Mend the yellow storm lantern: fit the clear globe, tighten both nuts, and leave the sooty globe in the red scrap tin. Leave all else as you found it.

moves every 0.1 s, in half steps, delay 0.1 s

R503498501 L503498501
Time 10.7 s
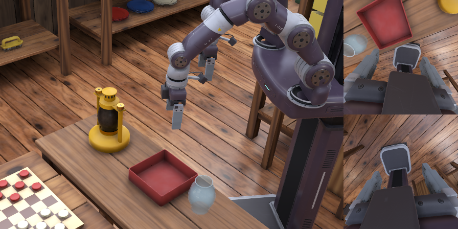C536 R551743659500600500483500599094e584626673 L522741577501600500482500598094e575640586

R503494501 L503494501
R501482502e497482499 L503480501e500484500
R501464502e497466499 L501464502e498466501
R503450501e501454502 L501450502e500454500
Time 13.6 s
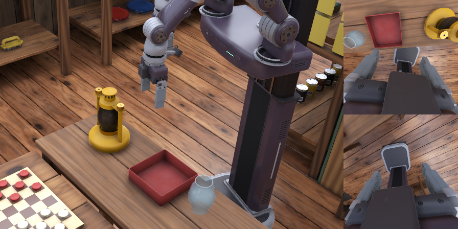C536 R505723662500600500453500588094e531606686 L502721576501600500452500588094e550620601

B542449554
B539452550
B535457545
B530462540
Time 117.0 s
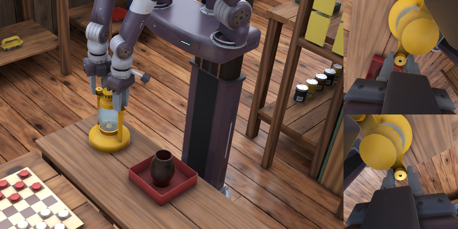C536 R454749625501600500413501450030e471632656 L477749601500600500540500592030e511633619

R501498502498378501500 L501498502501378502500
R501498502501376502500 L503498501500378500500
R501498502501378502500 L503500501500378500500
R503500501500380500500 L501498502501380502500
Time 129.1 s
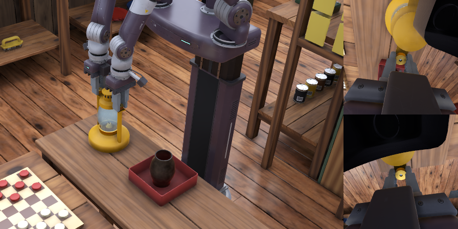C536 R455750625500600500427500432023e472632656 L476749601500600500573500569023e511633618

R498498497498520501500 L507498507500520500500
L507498507502510499500
hold
hold
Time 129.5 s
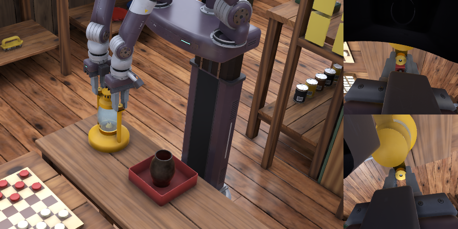C536 R455750625501600501418501442023e472632656 L476749601499600500582501557024e511633618

R498498497498504501510 L506498505502502499510
R498498497498504501509 L506498505502502499508
hold
hold
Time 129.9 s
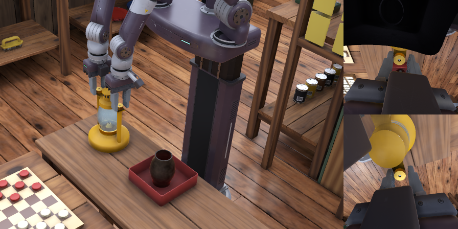C536 R454750625500600500418500443032e471632656 L477749601500600500582500557032e511633618

L503498501
R503490501 L503490501
R502476503 L504478502
R500458510 L510460500
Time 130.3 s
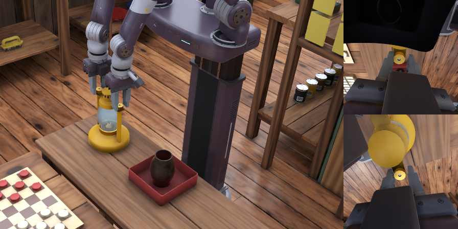C536 R454748625500600500417500444032e472632656 L477748601500600500583500556032e511633618

R496446519 L519444496
R491440540 L538438488
R485440556 L555440481
R480444567 L565444477
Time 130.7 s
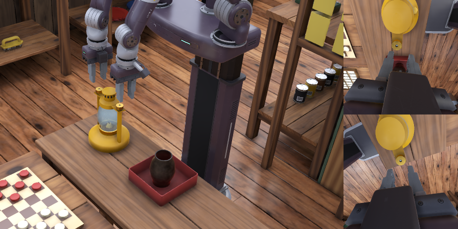C536 R453737630500600499417500444032e473623663 L482737600499600500583500556032e517624619

R480450567 L566450476
R486462553 L552462481
R491476536 L534474489
R495488518 L517488496
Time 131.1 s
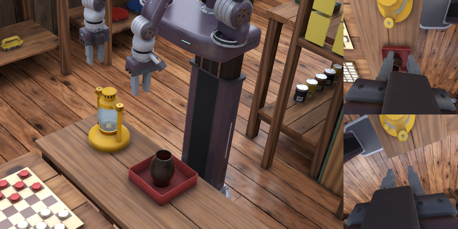C536 R449728642500600499417500444032e473614674 L494728595499600500582501557032e528615619

L506496498
hold
hold
hold
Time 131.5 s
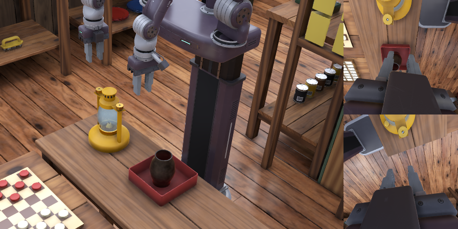C536 R448727643500600500417500444032e473613675 L495727595500600500583500556032e529614619

hold
R501498502
hold
hold
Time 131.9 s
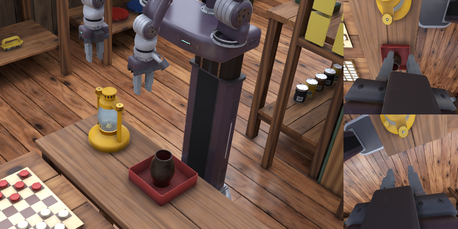C536 R448727643500600500417500444032e473613675 L495727595500600500583500556032e529614619

hold
hold
hold
hold
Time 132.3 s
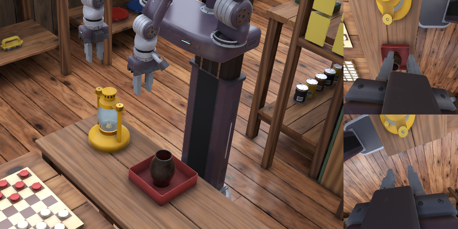C536 R448727643500600500417500444032e473613675 L495727595500600500583500556032e529614619

hold
hold
hold
hold
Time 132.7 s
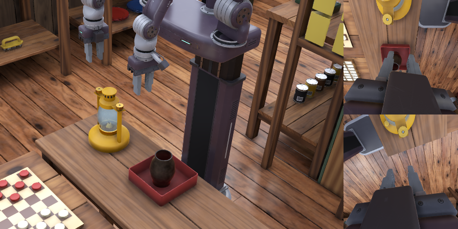C536 R448727643500600500417500444032e473613675 L495727595500600500583500556032e529614619

done
